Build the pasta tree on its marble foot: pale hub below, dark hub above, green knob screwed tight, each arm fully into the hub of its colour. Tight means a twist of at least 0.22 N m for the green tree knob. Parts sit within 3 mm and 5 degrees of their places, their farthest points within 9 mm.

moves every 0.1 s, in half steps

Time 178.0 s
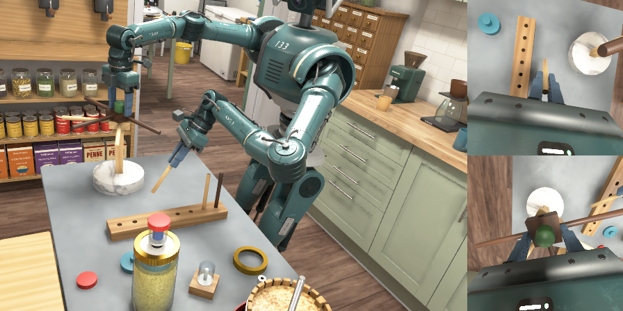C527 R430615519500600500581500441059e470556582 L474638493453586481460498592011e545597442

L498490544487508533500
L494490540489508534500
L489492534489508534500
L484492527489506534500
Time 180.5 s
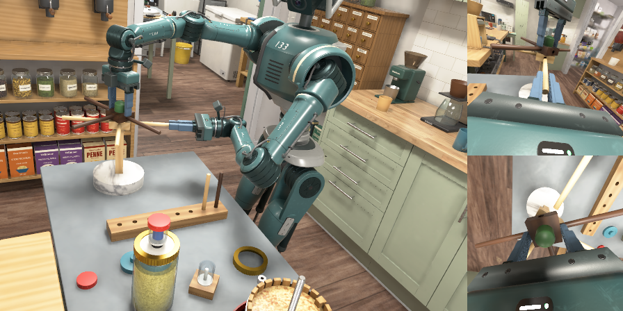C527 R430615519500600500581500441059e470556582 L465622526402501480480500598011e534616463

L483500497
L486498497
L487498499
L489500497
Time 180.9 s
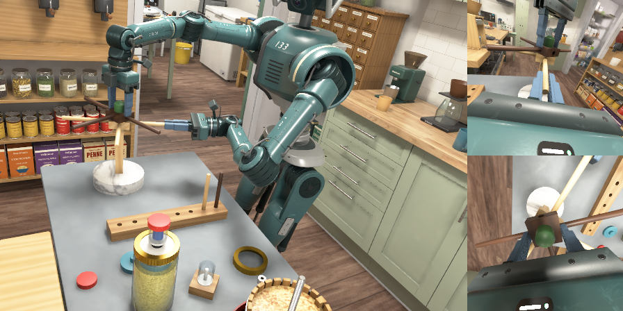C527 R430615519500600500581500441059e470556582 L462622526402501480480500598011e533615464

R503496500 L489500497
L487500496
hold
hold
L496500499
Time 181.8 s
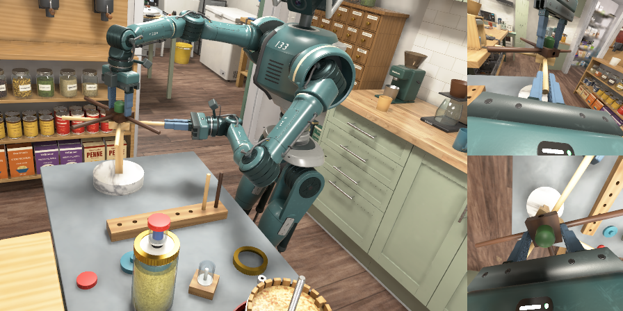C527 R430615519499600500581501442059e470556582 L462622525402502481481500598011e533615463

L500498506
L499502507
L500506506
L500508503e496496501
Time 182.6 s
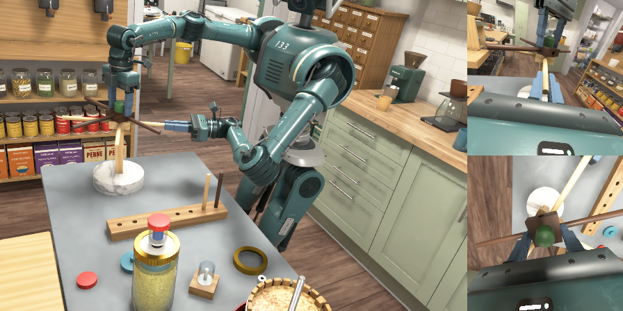C527 R430615519499600500581501441059e470556583 L462623526402499481481500598011e533615464

L501496493
L500492497
L499492501
L499496501
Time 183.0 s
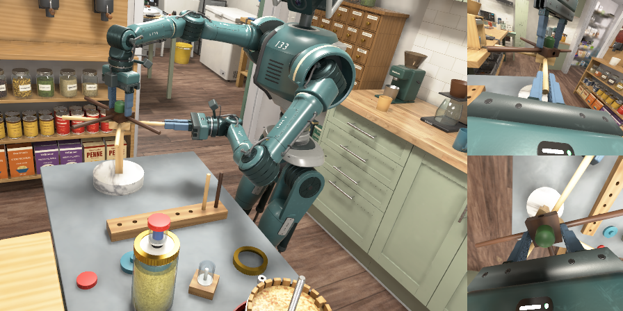C527 R430615519499600500581501441059e470556582 L462622525402502481481500598011e533614463

L500502503
L500504503
hold
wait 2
L497500500
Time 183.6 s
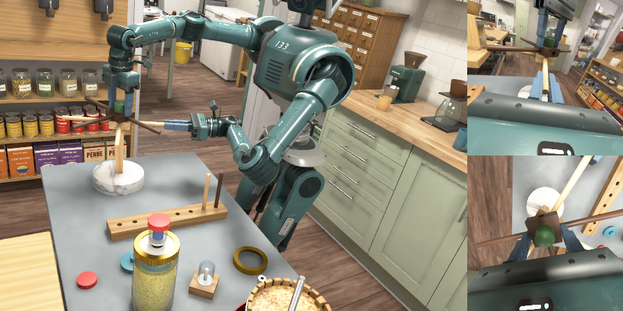C527 R430615519499600500581501441059e470556582 L462622526402501480480500598011e533614464

L493500499
L492500497
L492500497
hold
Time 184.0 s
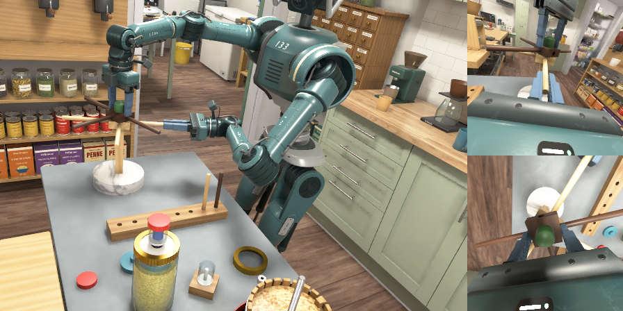C527 R430615519500600500581500441059e470556582 L461622525402501480480500598011e533614464

hold
L486500497
L477500494
L475500494
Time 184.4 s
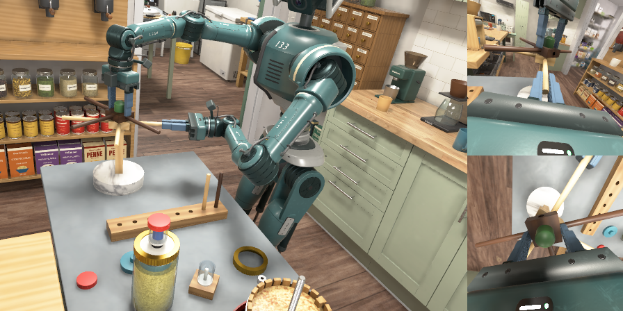C527 R430615519500600500581500441059e470556582 L460622525402501480480500598011e532614464

L473500493
hold
L486502494
hold
hold
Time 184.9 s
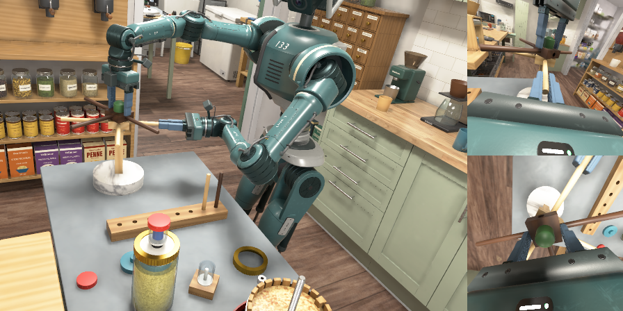C527 R429614519499600499581500442059e470556583 L458622525402500481481500598011e532614464

L499500499
L508500500
L508500500
hold
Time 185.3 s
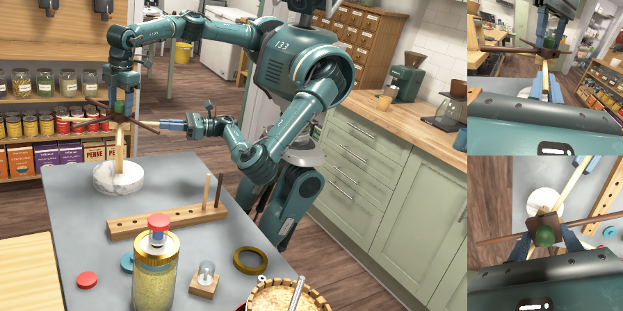C527 R430614519500600500581501441059e470556582 L459622525402501480480500598011e532614463

hold
L504502501500500500516
hold
hold
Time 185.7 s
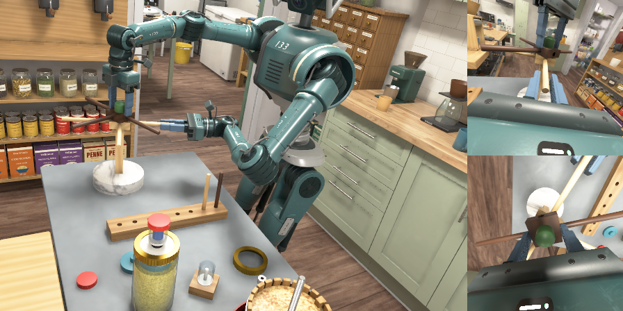C527 R430614519500600500581501441059e470556582 L459623525402500481481500598020e533614463

hold
hold
hold
L520498503
L541498507
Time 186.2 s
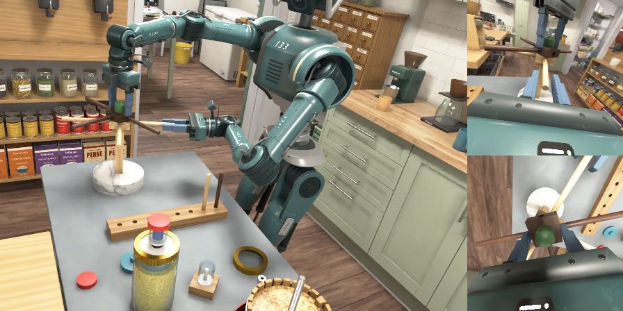C527 R430614519500600500581500441059e470556582 L462622525402501481481500598027e533614463

L555500510e511510503
L557502511500500497500
R500498500500506500500 L540514509501502487500
R500498500500516500500 L520532503503504477500
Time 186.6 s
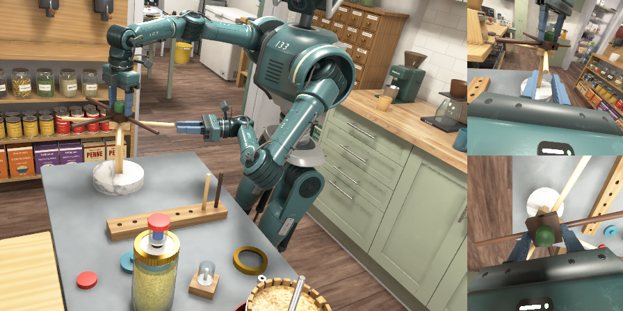C527 R430614519500600500580501440059e470556582 L472624527402505481481500598027e536617463

R500498500500522500500 L501548496501504470500
R500498500500530500500 L490558487500504466500
R500498500500534500500 L490556482501504465500
R500496500500536500500 L499542479501502465500
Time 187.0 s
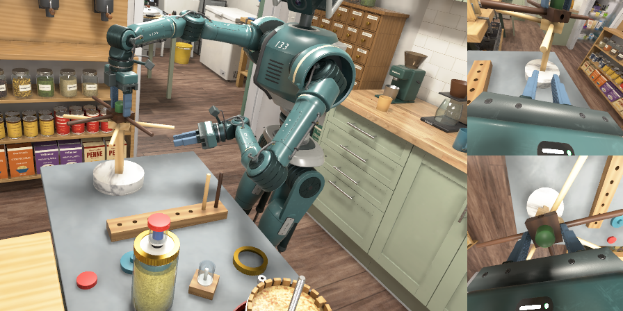C527 R430614519500600500567500426060e470556582 L471637524407533485485504599027e538615460

R500496500500536500500 L510526476500502463500
R500496500500534500500 L520514475499502465500
R500496500500532500500 L527504473500500466500
R500496500500534500500 L530498473501500465500
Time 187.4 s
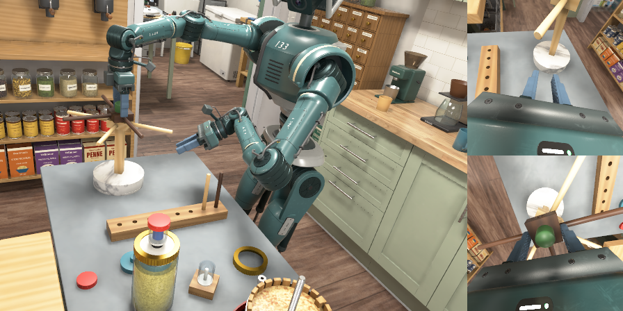C527 R430615519500600500550500413060e470556582 L475639519419556485488508599027e540611455

R500496500501534501500 L530494473500502463500
R500496500501534501500 L531492472500502463500
R501494501500532500500 L528494472501502465500
R499494501500534500500 L527496470504502465500
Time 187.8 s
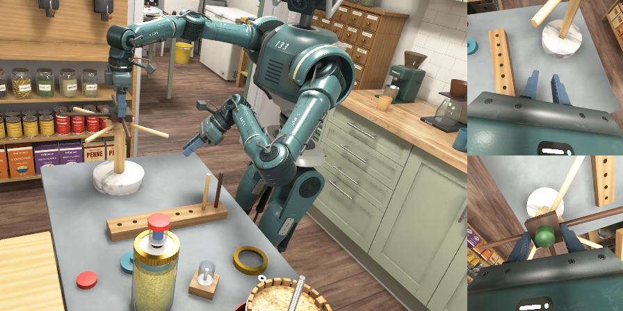C527 R430615519500600500529500404061e470555582 L482638512437577487492510599027e540604449

R499494501500534500500 L526500469506502463500
R500494500500532500500 L524502468504502465500
R503494500500526500500 L526502466504502465500
R501494499501522501500 L531500463507502465500
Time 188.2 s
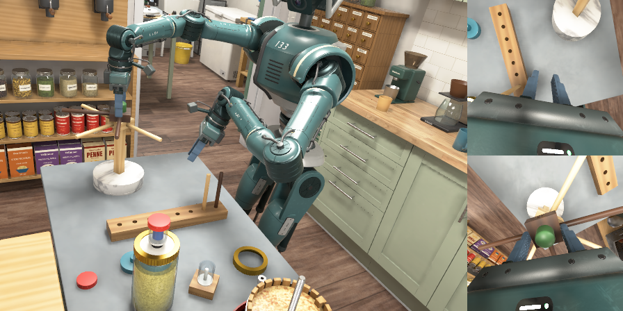C527 R430615519500600500511500401061e470555582 L487638505460591492496507600027e543597443

L543494460507504465500
L554484461507504465500
R501494501500504500500 L571472461507504467500
L582466461506504469500
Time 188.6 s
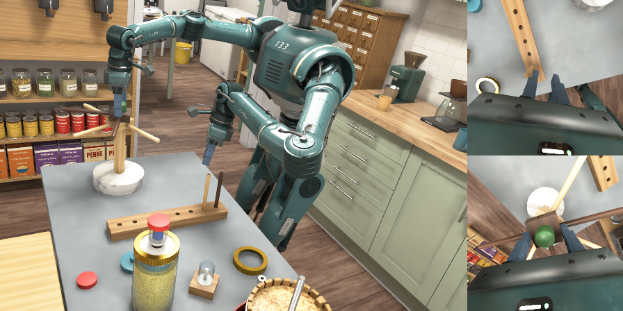C527 R430615519500600500508500400060e471555582 L501633495484599498500502600027e551589437

L576476472504504470500
L561492482503504472500
L534512492500502483500
L511528497
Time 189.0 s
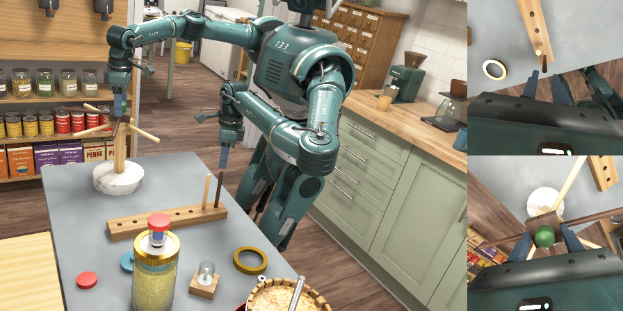C527 R430615519500600500508500400060e470555582 L511633492500600500502500600027e558585433

L501522501
L501508501
hold
hold
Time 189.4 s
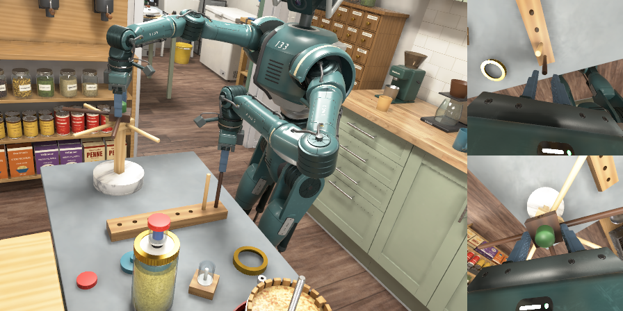C527 R430615519500600500508500400060e470555582 L511635492500600499502501600027e558586434

R500496500500498500500 L500518500
R500496500500492500500 L500536500
R500496500500490500500 L501544499
R501496501500490500500 L501546499
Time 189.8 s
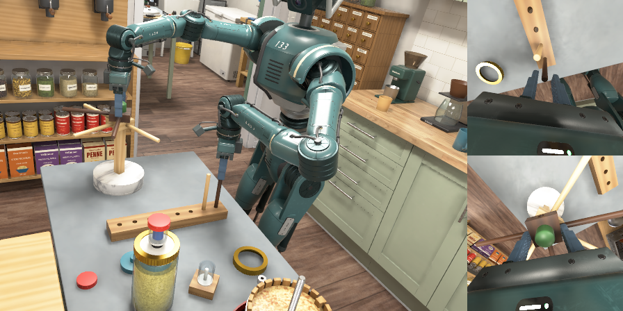C527 R430615519500600500513500401060e471555582 L511643492500600499502501600027e559588434

L500544500
L500538500
L501522501
hold
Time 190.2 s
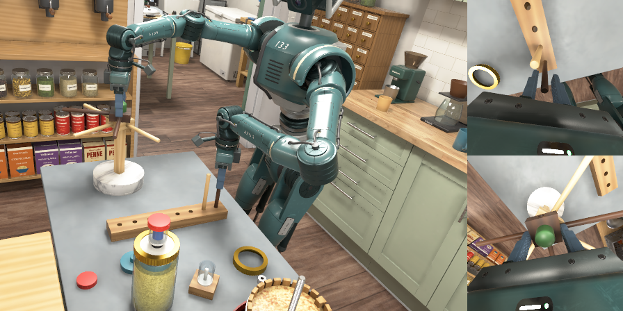C527 R430615519500600500515500401059e470555582 L511650492500600499502501600027e560591435

hold
L500498500503500500473
hold
L500500500500500500500
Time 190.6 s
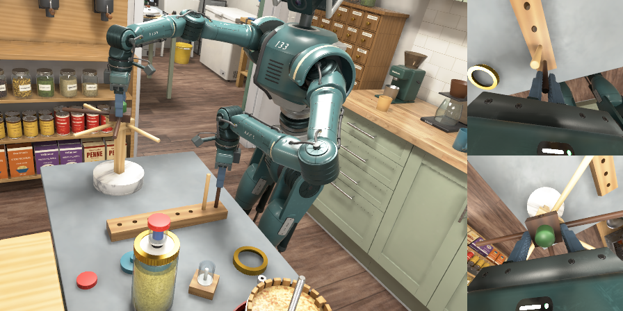C527 R430615519500600500515500401059e470555582 L511650492500600501502499600012e560591435

hold
hold
hold
L500480500
L501460499
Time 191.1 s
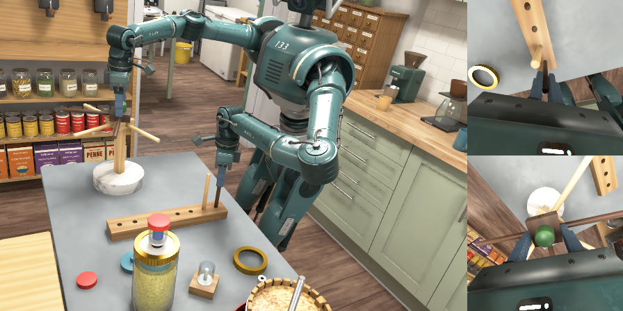C527 R430615519500600500515500401059e470555582 L511650492500600500502500600011e560590435

L501450496497498500500
L500450486493496501500
L490458456486492506500
L480468432480488514500
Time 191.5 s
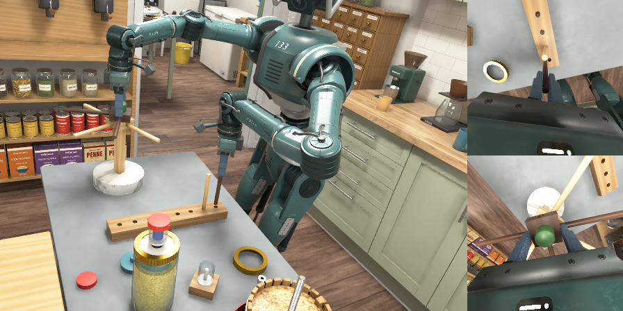C527 R430615519500600500515500401059e470555582 L510638487498600494499506600011e561586433

L466480441480490523500
L455488460480492528500
L445492481483492531500
L439492498486494534500
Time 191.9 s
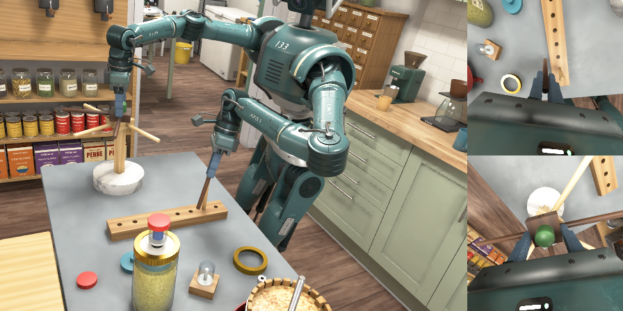C527 R430615519500600500515500401059e470555582 L502635478482597481490518598011e562584432

L439488510489496534500
L439482515489498534500
L441480520489498534500
L442476521491498534500e462514515
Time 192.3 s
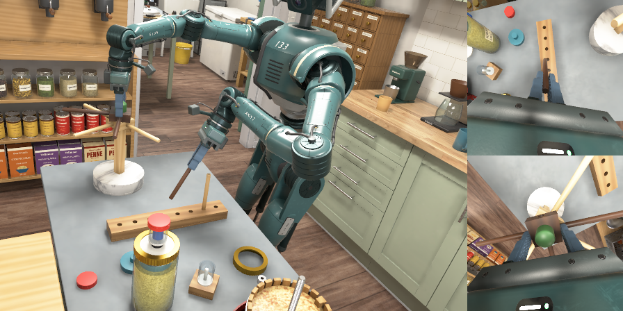C527 R430615519500600500515500401059e470555582 L487631480456585471481523595011e555589435

L445472524493498535500
L448468524493498535500
L452466523493500535500
L458464520494500537500
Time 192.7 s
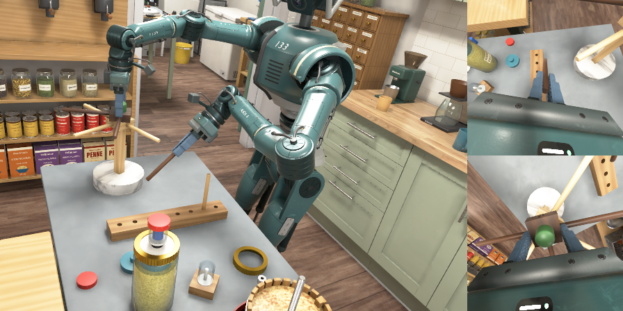C527 R430615519500600500515500401059e470555582 L475624486436569466474522594011e547592439

L465462521496502535500
L470462524496502535500
L476464527496502535500
L483464531497504537500
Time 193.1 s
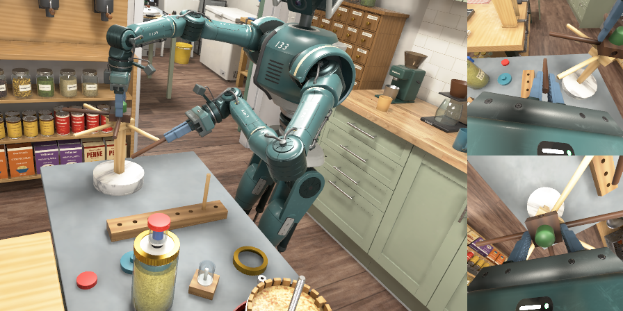C527 R430615519500600500515500401059e470555582 L468616491419548464469518593011e544596442

L491468537497504537500
L500476545499506535500
L507484558500508534500
L514494571500508534500
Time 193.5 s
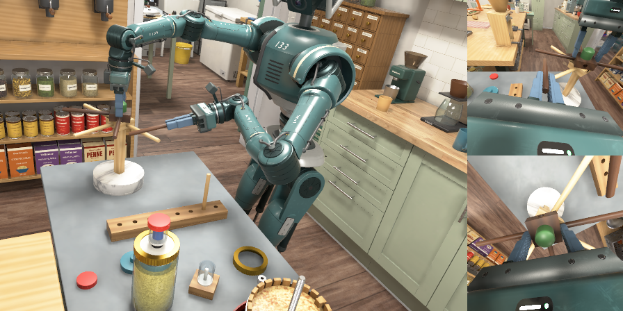C527 R430615519500600500515500401059e470555582 L468611501408524468470510595011e541602447

L520506585500510531500
L521516592501512527500
L515524589504514521500
L505526576504514516500e482528544
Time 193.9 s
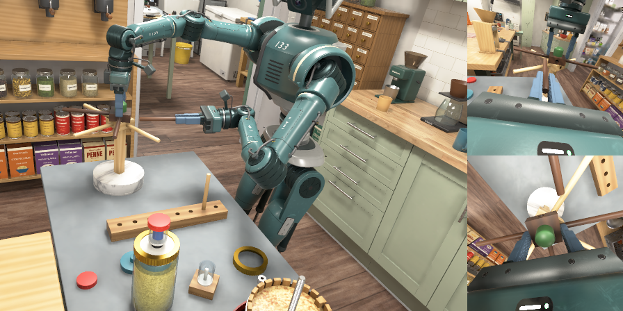C527 R430615519500600500515500401059e470555582 L471614520403505477477503597011e537613459

L490518547504510510500
L477506514503506503500
L483500500
L493500499500502500500
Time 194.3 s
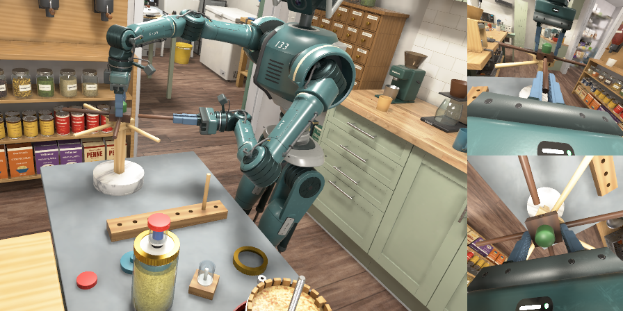C527 R430615519500600500515500401059e470555582 L468616526402501482482500598011e534614462

hold
hold
L492498500500498500500
L483498500500496500500
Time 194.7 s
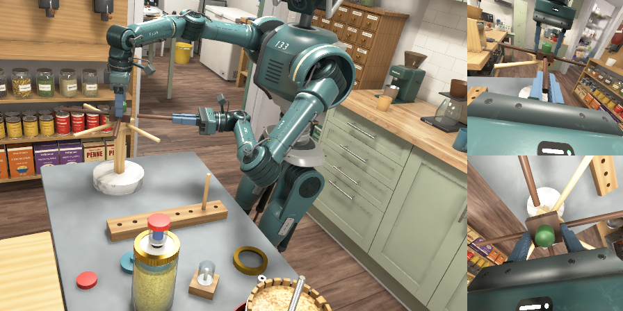C527 R430615519500600500515500401059e470555582 L467617526402501482482500598011e534614462

L479498499
L480500497
L484500496
L489498497
